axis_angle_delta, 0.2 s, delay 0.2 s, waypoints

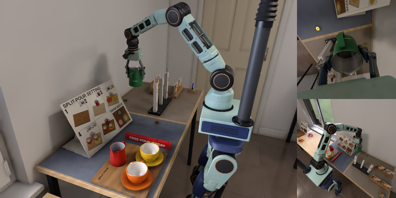R 562 -217 272, 0 -17 -99, 100 -1 0, 87. Base. Camera 52 1048 734, 29 -86 -42, -95 -32 1

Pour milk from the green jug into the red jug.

position: -0.3 7.3 4.1; rotation: -0.02 0.00 -1.00 2.7; gripper: 7.0
base: 0.0 0.0 0.0
